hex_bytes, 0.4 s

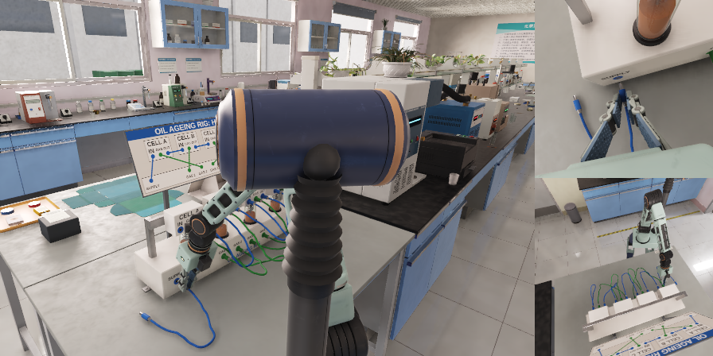R -237 665 861, -31 91 27, 68 1 74, 12. Base. Camera 727, 1 34 94, 100 -2 0

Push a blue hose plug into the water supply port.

822806813800800800FFF800800800
